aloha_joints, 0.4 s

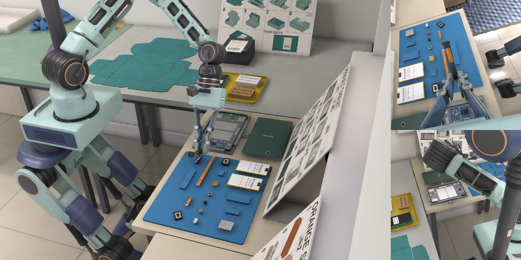R joints -69 55 -66 113 26 48 84, 453 16 840, 1 -50 -86, -100 -1 0, 12. Torso joints 283. Base. Camera 889 -959 1642, -35 75 -57, 93 37 -8
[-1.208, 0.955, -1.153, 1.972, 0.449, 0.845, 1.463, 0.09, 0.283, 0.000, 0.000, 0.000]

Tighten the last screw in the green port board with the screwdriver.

[-1.249, 1.075, -1.127, 1.879, 0.444, 0.910, 1.577, 0.07, 0.283, 0.000, 0.000, 0.000]
